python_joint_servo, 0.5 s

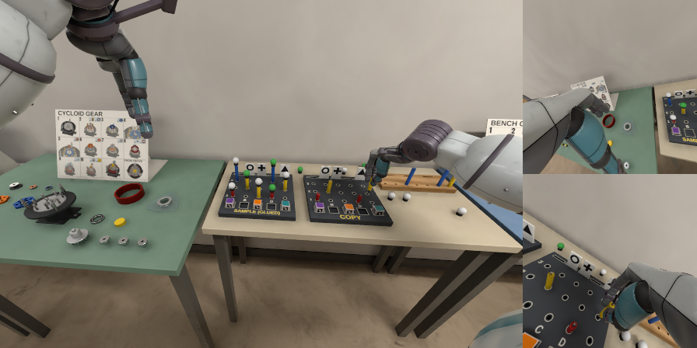R joints -24 71 58 113 53 -65 47, 548 -708 912, 4 -2 -100, 82 -56 5, 0, tips 22 47 152, 34 69 154, 8 65 153. L joints 118 19 -54 105 55 -115 65, 717 -41 1208, 0 0 -100, -100 0 0, 119, tips 22 14 152, 30 -130 154, 6 -130 154. Torso joints 383. Base. Camera 229 -45 1352, 71 -42 -56, -50 -86 0
right.servo_j([-0.427, 1.242, 1.006, 1.977, 0.924, -1.141, 0.813])
right.gripper.move(0.000)
right.move_thumb(0.022, 0.047, 0.152)
right.move_index(0.034, 0.069, 0.154)
right.move_middle(0.008, 0.065, 0.153)
left.servo_j([2.054, 0.330, -0.947, 1.826, 0.959, -2.008, 1.140])
left.gripper.move(0.119)
left.move_thumb(0.022, 0.014, 0.152)
left.move_index(0.030, -0.130, 0.154)
left.move_middle(0.006, -0.130, 0.154)
torso.move(0.383)
base.move(0.000, 0.000, 0.000)

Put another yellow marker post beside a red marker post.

right.servo_j([-0.421, 1.227, 0.982, 1.969, 0.917, -1.091, 0.822])
right.move_thumb(0.022, 0.054, 0.150)
right.move_index(0.033, 0.063, 0.152)
right.move_middle(0.008, 0.062, 0.152)
